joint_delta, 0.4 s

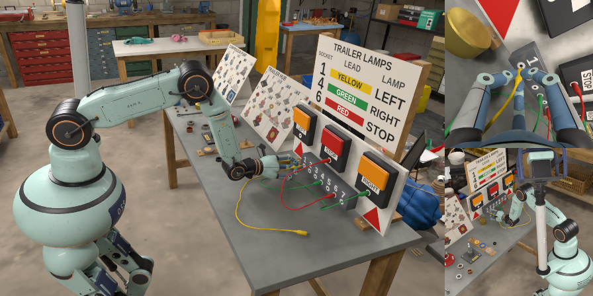R joints -12 61 97 -8 -63 61, 685 194 871, 92 34 -20, 39 -78 49, 7, tips 0 -11 146, 10 6 146, -10 6 146. Torso joints 288. Base. Camera 430 -835 1545, -2 87 -50, 100 2 1

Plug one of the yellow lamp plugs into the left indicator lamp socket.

R470438587534447484497t500516490i479488485m523486484 B500500500
